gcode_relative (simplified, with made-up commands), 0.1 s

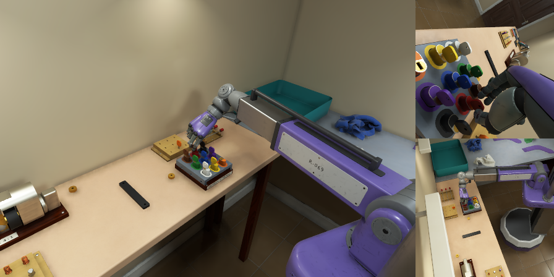R 671 234 93, 31 22 -93, -57 82 1, 17, tips 15 33 122, 24 66 123, 6 63 123, -8 29 72, -17 31 64. Base. Camera -134 577 684, 76 -37 -54, -39 -92 8

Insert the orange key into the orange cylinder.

G91 G1 X22.4 Y10.5 Z-4.6 A-0.5 B0.3 C-2.0 S16.8
M100 (ring) 0.6 1.2 1.8
